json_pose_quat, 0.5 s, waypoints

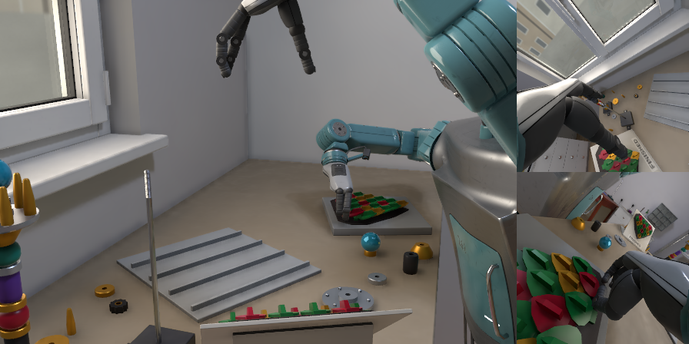R 345 -342 22, -3 10 -99, 14 99 10, 3, tips 18 35 101, 18 62 108, 6 43 74. L 559 87 416, 0 0 -100, -100 0 0, 96, tips 15 12 123, 21 -106 124, 4 -106 125. Base. Camera 617 846 464, -5 -96 -26, -100 6 -1
{"right": {"position": [0.345, -0.342, 0.022], "rotation": [0.019, -0.068, -0.996, -0.051], "gripper": 0.003, "thumb": [0.018, 0.035, 0.101], "index": [0.018, 0.062, 0.108], "middle": [0.006, 0.043, 0.074]}, "left": {"position": [0.559, 0.087, 0.416], "rotation": [0.000, -0.707, 0.707, 0.000], "gripper": 0.096, "thumb": [0.015, 0.012, 0.123], "index": [0.021, -0.106, 0.124], "middle": [0.004, -0.106, 0.125]}, "base": [0.000, 0.000, 0.000]}

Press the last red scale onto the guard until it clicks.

{"right": {"position": [0.344, -0.339, 0.044], "rotation": [0.025, -0.066, -0.996, -0.058], "gripper": 0.036, "thumb": [0.012, 0.006, 0.113], "index": [0.016, 0.079, 0.109], "middle": [0.006, 0.044, 0.074]}, "left": {"position": [0.561, 0.087, 0.416]}, "base": [0.000, 0.001, 0.001]}
